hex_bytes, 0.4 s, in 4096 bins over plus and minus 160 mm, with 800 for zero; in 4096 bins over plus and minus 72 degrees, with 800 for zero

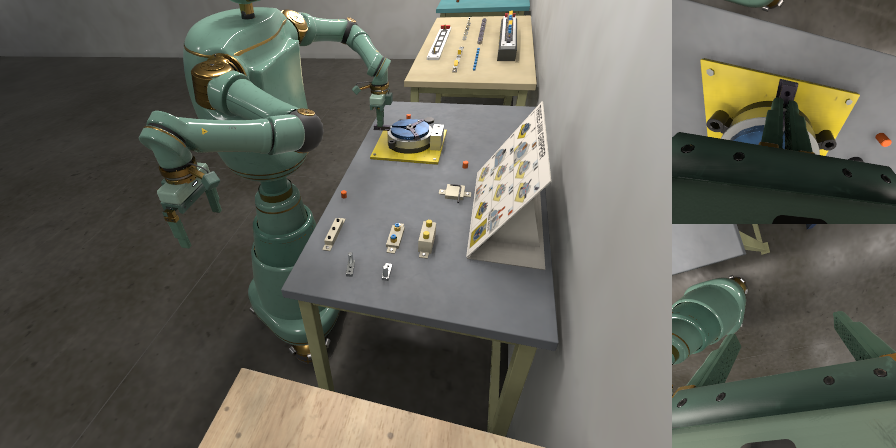R -342 531 688, 0 100 0, -32 0 -95, 110. L 100 715 1470, 0 100 0, 32 0 95, 5. Base. Camera 805, -6 63 77, 100 10 0

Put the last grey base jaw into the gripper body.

8008008008008008000007BA7FD7F9800800800FFF800800800
